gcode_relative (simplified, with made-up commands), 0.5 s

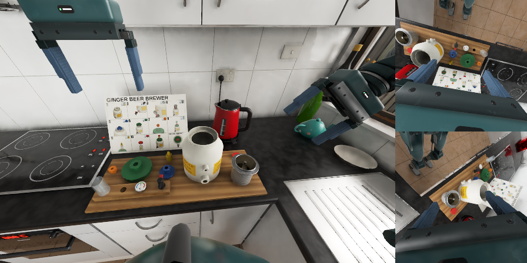R 354 -306 349, 3 64 -77, 31 72 62, 110. L 393 136 452, 0 0 -100, 0 100 0, 110. Base. Camera 115 -10 536, 79 -9 -61, -11 -99 0

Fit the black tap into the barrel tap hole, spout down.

T1 G91 G1 X21.0 Y42.1 Z-21.9 A-14.0 B0.5 C10.0 S110.0
